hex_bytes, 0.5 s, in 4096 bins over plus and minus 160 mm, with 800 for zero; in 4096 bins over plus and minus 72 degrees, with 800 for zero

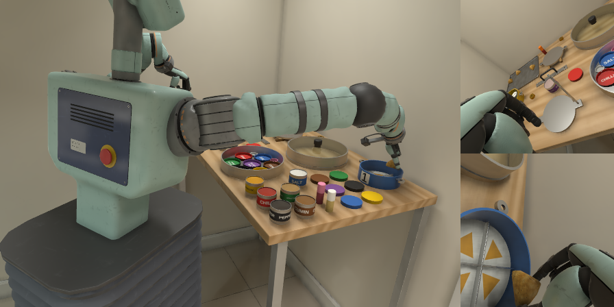R 541 434 1003, 38 91 -14, 37 0 93, 21, tips 13 16 105, 13 63 105, 6 36 56. L -162 286 1176, 1 100 0, -66 0 -75, 28, tips 13 -12 104, 13 -67 106, 6 -37 62. Base. Camera 503, 1 38 92, 100 -3 0

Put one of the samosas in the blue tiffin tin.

8217FB8427FE8017F9E9F800800800800800800800800800800800800800800800A71800800800800800800800800800800800800
